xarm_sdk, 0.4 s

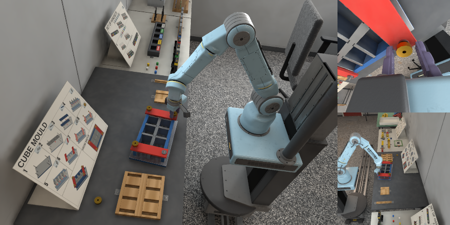R 482 51 92, -1 0 -100, -56 -83 0, 38. Base. Camera 511 857 928, -1 -70 -71, -99 -8 10
arm.set_servo_cartesian([482.0, 50.5, 92.0, 179.8, 0.3, -34.4])
arm.set_gripper_position(450)
base.move(0.0, 0.0, 0.0)

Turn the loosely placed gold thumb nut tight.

arm.set_servo_cartesian([464.9, 52.8, 91.9, 179.8, 0.3, 19.8])
